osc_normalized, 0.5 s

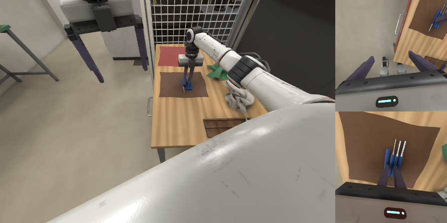R 591 -388 890, -6 4 -100, -39 -92 -1, 18. L 474 -41 1147, 0 0 -100, 0 -100 0, 128. Base. Head -26 54. Camera 135 -32 1360, 52 -25 -81, -44 -90 0

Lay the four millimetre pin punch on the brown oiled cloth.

[-0.014, 0.008, 0.138, 0.000, 0.000, 0.000, 0.72, 0.000, 0.000, 0.000, 0.000, 0.000, 0.000, -1.00, 0.000, 0.000, 0.000, 0.000, 0.000]
